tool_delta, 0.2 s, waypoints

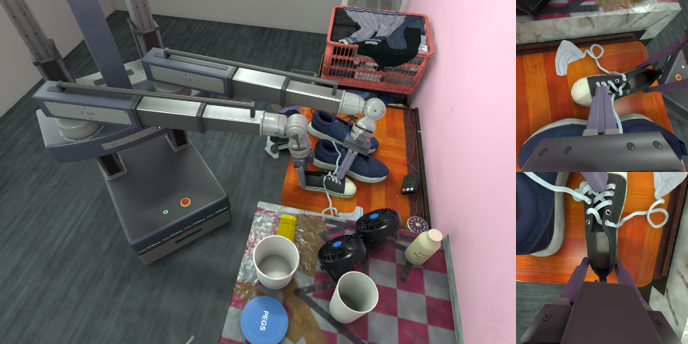R 157 880 642, 20 98 -6, -25 0 -97, 49. L 275 846 630, -33 84 -44, -91 -17 37, 0. Camera 912, -1 80 61, 100 1 0

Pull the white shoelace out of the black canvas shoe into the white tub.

R500500500500500500490 L495498488498505500501
